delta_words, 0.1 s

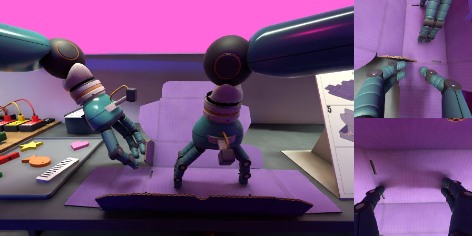R 70 227 310, -2 98 19, -100 -2 -2, 120, tips 0 -69 145, 12 68 146, -12 68 147. L -91 193 341, 51 86 1, -3 3 -100, 27, tips 0 23 145, 12 -21 146, -12 -22 146. Base. Head 0 17. Camera 246, 0 30 96, 100 0 0

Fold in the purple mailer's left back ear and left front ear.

R right 2 down 13 near 5 tipnear 1 close 15t500508503i500487503m500500501 L left 34 down 3 near 9 tipaway 2 tipright 4 open 1t500500500i500499500m500500500 B500500500
